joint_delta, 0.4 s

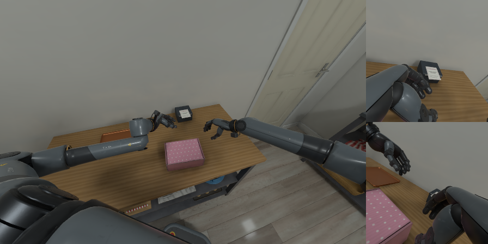R joints 67 49 -81 92 109 -22 -11, 598 14 159, -12 39 -91, 61 75 24, 41, tips 17 18 124, 26 75 125, 6 75 125, -15 75 121. L joints 7 73 -38 121 11 -31 135, 571 221 201, 38 -72 -58, -80 -57 18, 31, tips 17 -23 124, 26 -70 125, 6 -71 125, -15 -72 121. Torso joints 780. Base. Head 18 45. Camera 128 25 697, 67 21 -71, 30 -95 0

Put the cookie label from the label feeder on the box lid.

R464430606361587349340499t500500499i500500500m500500500r500500500 L524527504507544498492501t500501500i500499500m500500500r500500500 B500500500
